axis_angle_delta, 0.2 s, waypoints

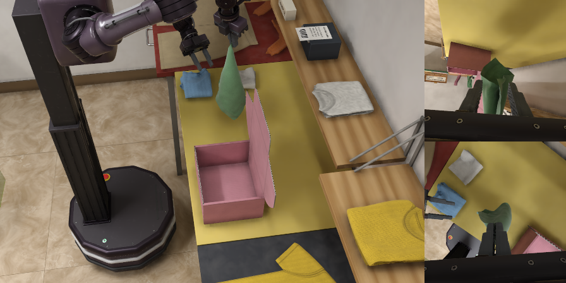R 537 -23 401, 16 13 -98, 65 -76 0, 2. L 449 118 195, 33 -82 -47, 93 38 -1, 41. Base. Camera 287 -1337 1397, 8 66 -75, 99 -14 -1

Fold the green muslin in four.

right position: 0.0 0.0 0.0; gripper: 0.0
base: 0.0 0.0 0.0
